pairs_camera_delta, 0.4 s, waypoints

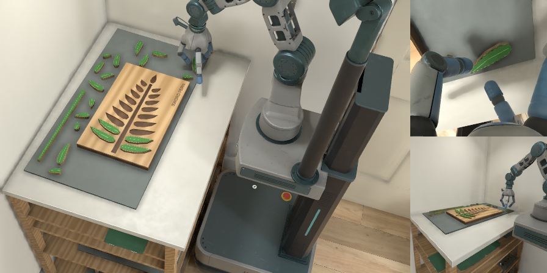R -39 -294 1964, -7 58 81, 99 -8 15, 31, tips 0 -24 158, 124 0 138, 0 26 157, -124 0 138. Base. Camera 1491, 8 -58 -81

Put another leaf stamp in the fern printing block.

position x=+2 y=+0 z=+17 rotation rx=-0.3 ry=+2.1 rz=+2.8 grip=-15 thumb thumb_x=+0 thumb_y=+5 thumb_z=-2 index index_x=-8 index_y=+0 index_z=+6 middle middle_x=+0 middle_y=-9 middle_z=-3 ring ring_x=+8 ring_y=+0 ring_z=+6
